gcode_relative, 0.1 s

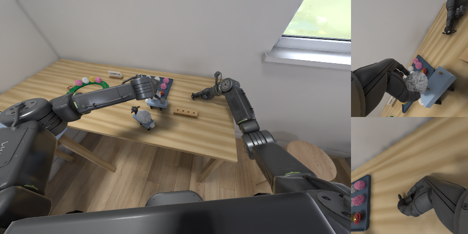R 668 -183 28, 14 91 -39, 61 -39 -69, 18, tips 13 18 105, 13 61 106, 5 36 62, -8 33 54, -18 33 48. L 599 68 118, 34 21 -92, -89 38 -24, 28, tips 13 -11 104, 13 -65 105, 5 -38 53, -9 -36 47, -18 -35 43. Base. Camera 129 -6 517, 61 -5 -79, -8 -100 0

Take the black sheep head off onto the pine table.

T1 G91 G1 X-0.8 Y-4.5 Z0.0 A0.0 B0.0 C0.0 S18.3
T1 M100 (little) -0.4 -0.1 1.0
T2 G91 G1 X0.0 Y0.0 Z0.0 A0.0 B0.0 C0.0 S12.9
